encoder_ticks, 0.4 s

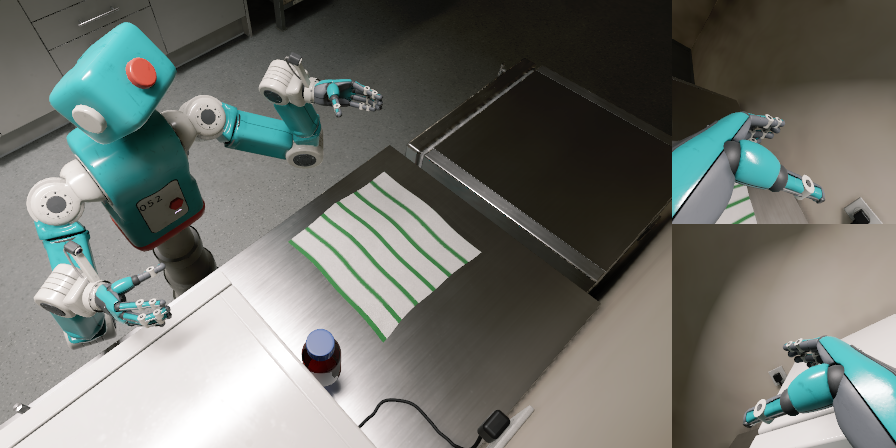R joints 44 20 5 130 -130 60 -101, 370 -103 1235, 36 93 10, 87 -38 33, 63, tips 10 -8 81, 14 69 82, 3 70 83, -8 70 80, -19 69 68. L joints 46 44 26 140 24 -97 111, 317 309 1257, 97 -23 10, -23 -97 3, 63, tips 10 8 81, 14 -69 82, 3 -70 83, -8 -70 80, -19 -69 68. Torso joints 381. Camera 735 -118 1798, -42 37 -83, 67 74 -1
2545,2278,2110,3524,566,2725,904,63,10,-8,81,14,69,82,3,70,83,-8,70,80,-19,69,68,2569,2546,2345,3637,2320,942,3308,63,10,8,81,14,-69,82,3,-70,83,-8,-70,80,-19,-69,68,381

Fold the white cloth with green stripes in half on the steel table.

2696,2290,2090,3490,556,2805,969,63,10,-8,81,14,69,82,3,70,83,-8,70,80,-19,69,68,2628,2510,2348,3638,2308,904,3261,63,10,8,81,14,-69,82,3,-70,83,-8,-70,80,-19,-69,68,339
